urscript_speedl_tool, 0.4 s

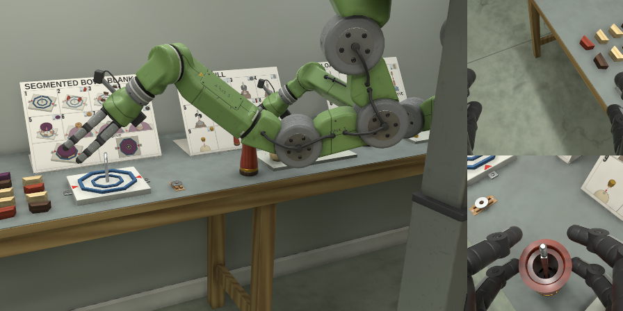R 50 458 1521, -72 67 18, 24 0 97, 41, tips 18 -29 146, 18 29 146, -18 32 147, -18 -33 147. L -312 349 1041, -74 67 2, 3 0 100, 126, tips 18 74 147, 18 -74 147, -18 -74 147, -18 74 147. Base. Camera 603, 1 34 94, 100 -2 0

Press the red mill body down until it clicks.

speedl(in_tool([-0.001, 0.000, -0.003, 0.00, 0.00, 0.00]), a=5) # right
rq_move(170) # right
set_thumb([0.000, 0.000, 0.000]) # right
set_index([0.000, 0.000, 0.000]) # right
set_middle([0.000, -0.006, -0.003]) # right
set_ring([0.000, 0.007, -0.005]) # right
speedl(in_tool([0.000, 0.000, 0.000, 0.00, 0.00, 0.00]), a=5) # left
rq_move(0) # left
set_thumb([0.000, 0.000, 0.000]) # left
set_index([0.000, 0.000, 0.000]) # left
set_middle([0.000, 0.000, 0.000]) # left
set_ring([0.000, 0.000, 0.000]) # left
set_base([0.000, 0.000, 0.000])
